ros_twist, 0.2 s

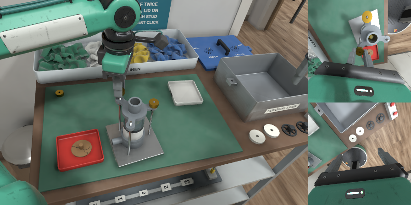R 571 -220 259, 0 0 -100, 0 -100 0, 110. L 488 286 196, 0 -2 -100, -100 -1 0, 23. Base. Camera 77 190 591, 70 1 -72, 13 -98 12

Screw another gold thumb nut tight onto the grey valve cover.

right_twist: {linear: {x: 0.000, y: 0.000, z: 0.000}, angular: {x: 0.00, y: 0.00, z: 0.00}}
right_gripper: {position: 0.110}
left_twist: {linear: {x: -0.005, y: 0.004, z: -0.025}, angular: {x: 0.00, y: 0.00, z: 0.00}}
left_gripper: {position: 0.000}
cmd_vel: {linear: {x: 0.000, y: 0.000}, angular: {z: 0.00}}
